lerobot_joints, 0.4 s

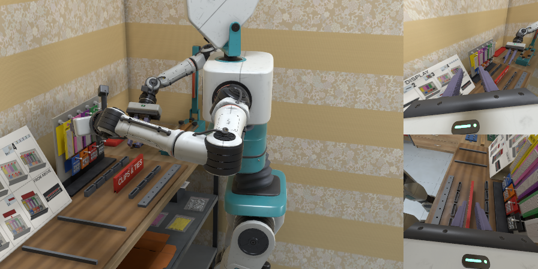R joints 90 67 -109 109 -53 40 -64, 439 -154 938, 12 72 -68, 99 -16 0, 26. L joints 114 96 -110 119 139 -36 -53, 474 257 1148, 59 -74 -31, -78 -62 0, 48. Torso joints 393. Base. Camera -49 1572 1623, 12 -93 -34, -99 -13 1
{"right_j1.pos": 90.2, "right_j2.pos": 67.2, "right_j3.pos": -109.4, "right_j4.pos": 109.2, "right_j5.pos": -52.8, "right_j6.pos": 40.3, "right_j7.pos": -63.9, "right_grip.pos": 20, "left_j1.pos": 114.2, "left_j2.pos": 96.1, "left_j3.pos": -110.2, "left_j4.pos": 119.4, "left_j5.pos": 139.3, "left_j6.pos": -35.5, "left_j7.pos": -52.9, "left_grip.pos": 38, "t1.pos": 392.8, "forward.pos": 0.0, "left.pos": 0.0, "turn_left.pos": 0.0}

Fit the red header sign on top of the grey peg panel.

{"right_j1.pos": 85.7, "right_j2.pos": 64.8, "right_j3.pos": -109.6, "right_j4.pos": 107.2, "right_j5.pos": -53.0, "right_j6.pos": 36.7, "right_j7.pos": -66.5, "right_grip.pos": 20, "left_j1.pos": 114.2, "left_j2.pos": 96.1, "left_j3.pos": -110.2, "left_j4.pos": 119.4, "left_j5.pos": 139.3, "left_j6.pos": -35.6, "left_j7.pos": -52.9, "left_grip.pos": 38, "t1.pos": 392.7, "forward.pos": 0.0, "left.pos": 0.0, "turn_left.pos": 0.0}
